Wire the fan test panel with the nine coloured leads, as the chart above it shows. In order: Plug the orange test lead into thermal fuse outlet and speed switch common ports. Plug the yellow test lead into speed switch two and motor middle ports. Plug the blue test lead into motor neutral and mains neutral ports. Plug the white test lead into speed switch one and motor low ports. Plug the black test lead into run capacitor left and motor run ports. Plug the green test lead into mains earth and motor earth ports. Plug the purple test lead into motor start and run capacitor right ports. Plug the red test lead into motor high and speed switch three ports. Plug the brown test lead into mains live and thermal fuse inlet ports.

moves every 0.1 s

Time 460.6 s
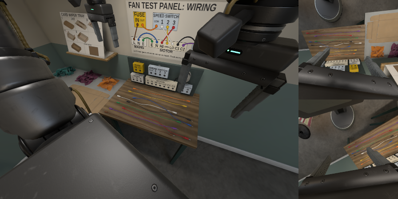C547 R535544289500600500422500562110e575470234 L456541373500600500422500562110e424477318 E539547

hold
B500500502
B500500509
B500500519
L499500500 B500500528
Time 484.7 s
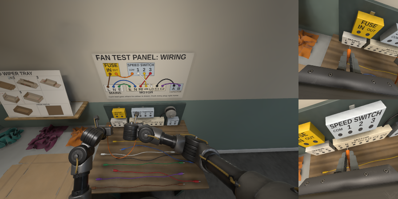C540 R478652360499571571600499502011e554620304 L434650350497571571600499506010e443651248 E500540

R489505533
R496505526
R498503515
hold
hold
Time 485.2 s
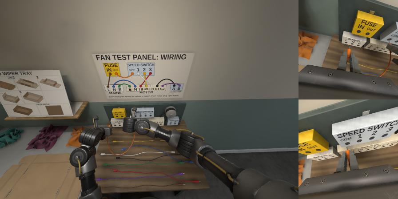C540 R475654370497571571600500505011e550617306 L433650350497571570600499504010e452650249 E500540

R503500501 L503499500
R502500501
hold
hold
R500500503
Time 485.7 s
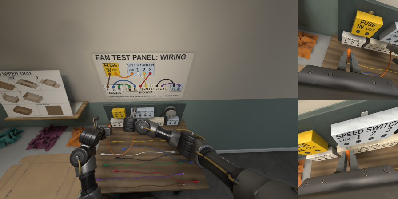C540 R475654371497571571600500505011e550617306 L433650350497571570600499504010e452650249 E500540

R502500506
R502500507e498500499
R500500507
R499500506
R499499507
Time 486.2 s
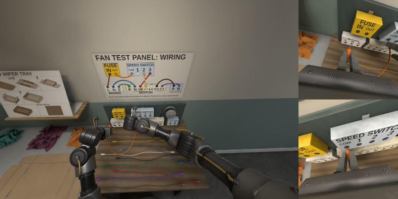C540 R475654374497571570600500505011e549616306 L433650350497571570600499504010e451650249 E500540

hold
hold
R501500503
hold
hold
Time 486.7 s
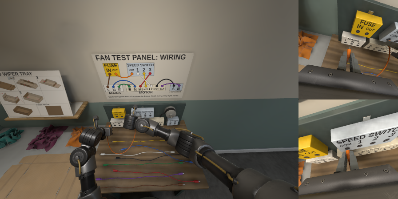C540 R475654375497571570600500505011e548616306 L433650350497571570600499504010e451650249 E500540

R501500505
R501500509
R501500512
R500500515
R500500514
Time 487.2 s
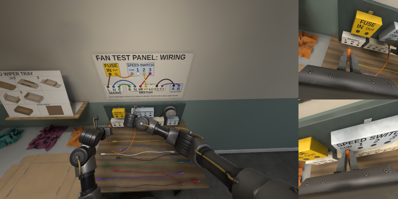C540 R475654378497572570600500505011e547615308 L433650350497571571600499504010e451650250 E500540

R501500510
R501500507
R501500503
R501500501
R501500499
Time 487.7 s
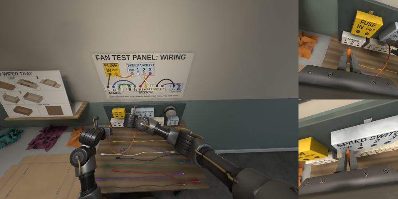C540 R475654377497571570600500505011e548615307 L433650350497571570600499504010e451650249 E500540

hold
hold
hold
R501500499500500500510
hold
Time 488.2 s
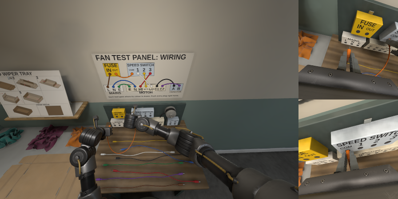C540 R475654377496571570600500505011e548615307 L433650350497571570600499504010e451650249 E500540

hold
hold
R500498499
R500494495
R500489488
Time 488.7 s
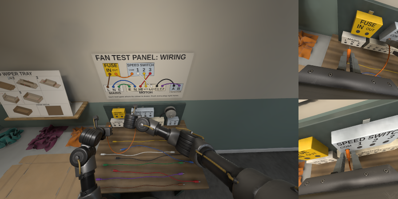C540 R475652375497571570600500505021e549615307 L433650350497571570600499504010e451650249 E500540

R501486473
R503486460 L502499501
R512490457500502500500 L513498504501500501500
R521495461500504499500 L525499507
R531500470500506499500 L531505512
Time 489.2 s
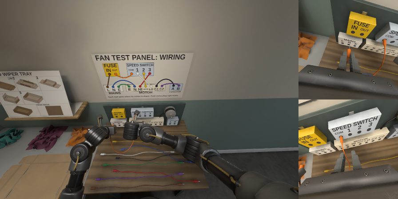C540 R482647356499570571600500502021e556622304 L440650352496570571600501505010e424649250 E500540

R544503481500509500500 L536508523
R557505491499510500500 L530510531
R563505495499511500500e544506494 L517510536
R562505495500511499500 L507506529
R559504495500511499500 L501502517
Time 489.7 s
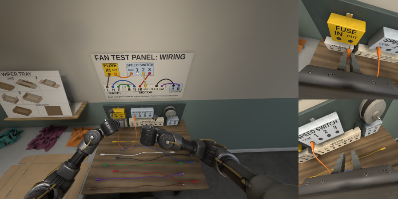C540 R508649351510571570599500485021e576625299 L448654366496571571600501504010e405638269 E500540

R557504495500511499500 L499500507
R558505495500511499500
R553504497500510500500
R541503498500507500500
R524502499500504499500
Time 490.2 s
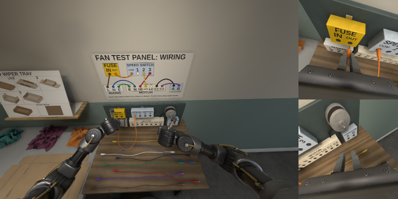C540 R536651349522571567595500468021e597626293 L449654368497570571600500504010e406638271 E500540

R508501499500502499500
R500500499
hold
hold
hold
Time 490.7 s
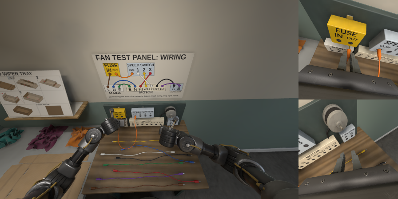C540 R538651349524571567594499467021e599626293 L449654368497570571600500504010e406638271 E500540

hold
hold
hold
L499500501
L500500504
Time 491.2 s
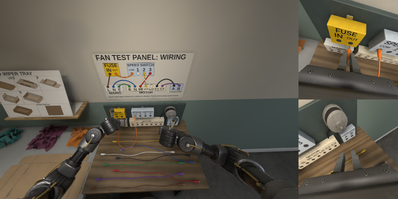C540 R538651349524571567594499467021e599626293 L449654368497570571600500504010e407638271 E500540

L500500506
L500500507
L500499507
L500500507
L500500506
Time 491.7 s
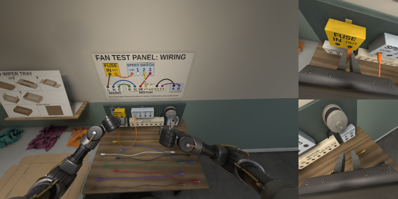C540 R538651349524571567594499467021e599626293 L449654372497571571600500504010e407637274 E500540

hold
L499500504
hold
hold
hold
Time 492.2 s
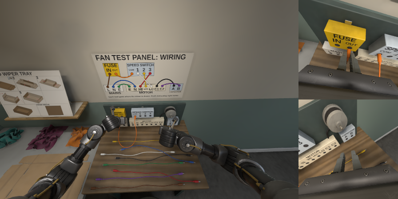C540 R538651349524571567594499467021e599626293 L449654373497571571600500504010e408637274 E500540

L499500505
L499500509
L499500513
L499500515
L499500514
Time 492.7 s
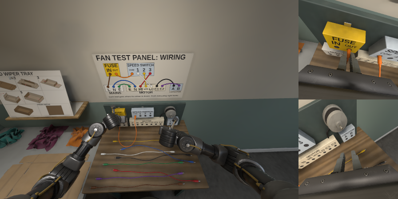C540 R538651350524570567594500467021e599626294 L449654376497571570600501504010e410636277 E500540

L499500511
L499500507
L499500504
L499500502
L499500501
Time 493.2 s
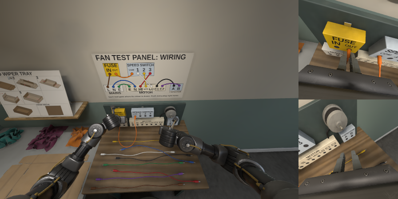C540 R538651349524571567594499467021e599626293 L449654374497571570600500504010e409636276 E500540

hold
hold
hold
L500500501500500500511
hold
hold
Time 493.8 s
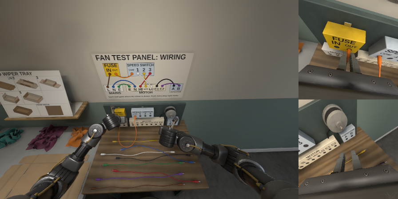C540 R538651349524571567594499467021e599626293 L449654374497571570600500504017e409636276 E500540

hold
R505505501500503500503 L499496496
R513513503500508500500 L500490490
R520521505500513500500 L501486479
R526527507500517501500 L502485464
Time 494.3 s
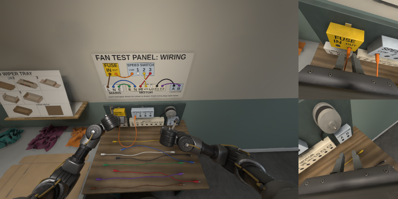C540 R543656351531571564590499457024e600625293 L449650370497571571600500504021e412639272 E500540

R530530507500519501500 L500492457500496501500
R530531506500520500500 L495503459500489501500
R526531506500520500504 L489513469500484500500
R520530506500519500500 L486521483500482500500
R516529505500519500500 L485524493499480500503
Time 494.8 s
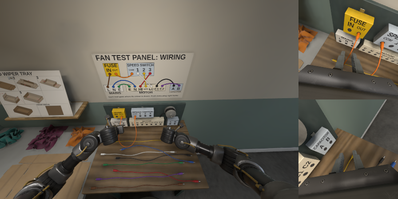C540 R558673355551571549569500428028e599627292 L446653352483570569597500524021e397634270 E500540

R514528503500520500500 L486524497499479500500
R510526501500520500500 L489522497500480500504
R505525499500520500500 L488521497500480500500
R501523498500518500500 L487522498500480500500
R499520498500515500500 L486523499499480500500
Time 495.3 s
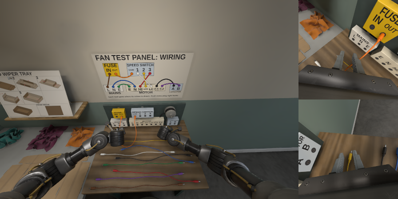C540 R562686355564571529541500409028e585631293 L439663351461570559584500555025e397629278 E500540

R499514499500510500500 L487523499499480500500
R500506500501505500500 L491523498500481500500
L492523498500481500503
L493525498500480500500
L494527498500480500500
